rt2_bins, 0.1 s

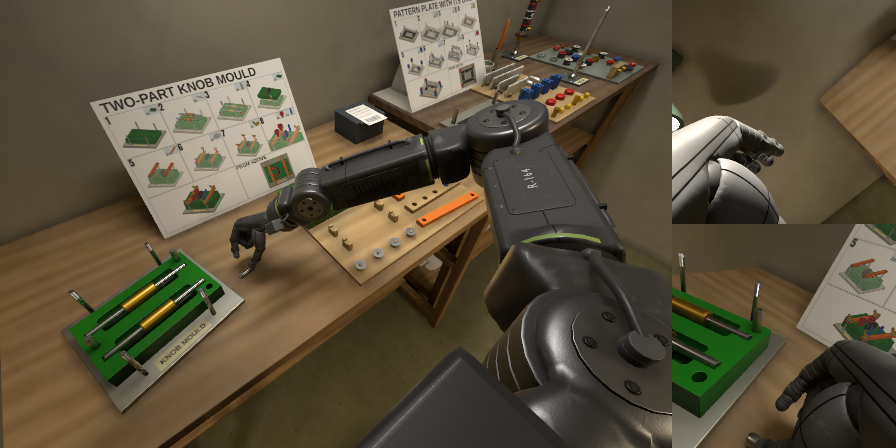R 527 -147 51, -10 46 -88, 94 33 6, 15, tips 13 20 105, 13 59 106, 5 36 62, -8 34 56, -18 33 50. L 476 342 345, 0 0 -100, -100 0 0, 81, tips 13 10 103, 18 -89 104, 3 -90 105, -11 -90 102, -24 -88 86. Base. Head -38 46. Camera 116 -50 538, 55 -43 -72, -62 -78 0

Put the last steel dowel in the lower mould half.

0 128 128 127 131 129 125 228 128 133 127 129 125 127 128 128 128 128 127 127 128 128 128 128 128 128 128 128 128 0 128 128 128 128 128 128 128 128 128 128 128 128 128 128 128 128 128 128 128 128
